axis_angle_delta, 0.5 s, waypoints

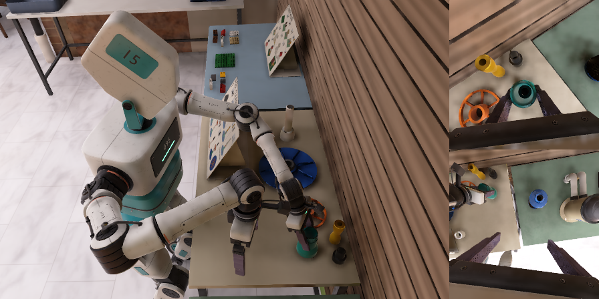R 481 -250 359, 0 0 -100, 0 -100 0, 128. L 645 -4 73, 34 -6 -94, -17 -99 0, 57. Base. Camera 605 -716 1212, -24 67 -71, 95 29 -5

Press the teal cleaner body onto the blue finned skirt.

right position: 0.0 0.0 0.0
left position: -2.5 7.9 4.9; rotation: 0.00 0.00 1.00 15.0; gripper: 4.8
